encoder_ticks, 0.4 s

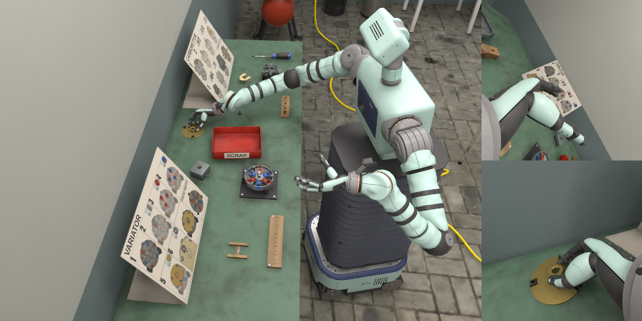R joints 48 40 -33 59 32 -27 106, 732 -294 14, 59 59 -55, 71 -71 0, 14, tips 12 19 105, 12 56 106, 5 36 63. L joints -2 53 40 143 81 -57 136, 408 316 347, 57 -81 15, -81 -53 26, 81, tips 13 10 103, 18 -89 104, 3 -89 105. Torso joints 239. Base. Camera 710 1135 1290, -9 -68 -73, -99 15 -3
2596,2498,1677,2721,2415,1744,3254,14,12,19,105,12,56,106,5,36,63,2021,2651,2508,3674,2969,1403,3598,81,13,10,103,18,-89,104,3,-89,105,239,0,0,2048

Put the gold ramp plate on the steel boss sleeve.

2605,2523,1658,2745,2463,1734,3238,0,13,32,101,14,41,101,5,36,58,2020,2651,2509,3675,2970,1403,3598,81,13,10,103,18,-89,104,3,-89,105,239,0,0,2048
